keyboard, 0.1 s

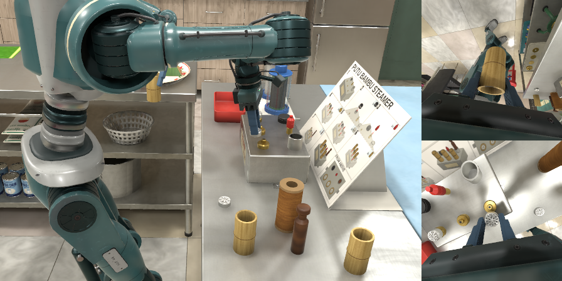R 138 528 1084, 20 98 -5, -23 0 -97, 31. L -178 511 1373, -21 83 -52, 92 0 -39, 47. Base. Camera 676, 1 47 88, 100 -3 0

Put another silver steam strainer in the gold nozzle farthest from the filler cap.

R> d7 f3 s2 x13 L> x14
